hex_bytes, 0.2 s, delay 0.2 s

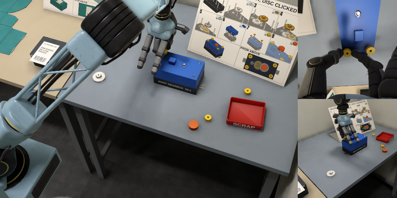R -14 1172 1101, 0 100 0, -52 0 -85, 19, tips 0 -23 176, 30 125 157, 0 20 178, -30 127 155. Base. Camera 1291, -5 80 59, 100 6 0

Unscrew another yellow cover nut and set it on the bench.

8027FD7F2800800800F83800800800800800800800800800800800800800800800
